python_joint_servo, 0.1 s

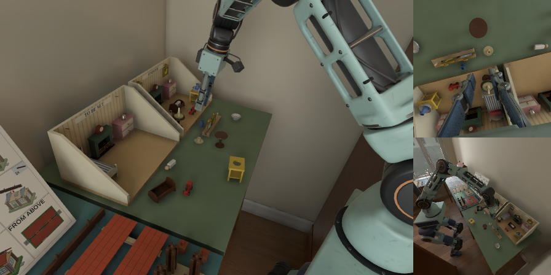R joints -7 45 -41 85 41 58 -66, 603 -168 140, 15 6 -99, -36 93 0, 32. Torso joints 320. Base. Camera 103 436 557, 50 -65 -58, -74 -66 10
arm.servo_j([-0.125, 0.783, -0.717, 1.476, 0.719, 1.020, -1.159])
arm.gripper.move(0.032)
torso.move(0.320)
base.move(0.000, 0.000, 0.000)

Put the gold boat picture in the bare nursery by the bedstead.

arm.servo_j([-0.051, 0.799, -0.705, 1.496, 0.748, 0.995, -1.252])
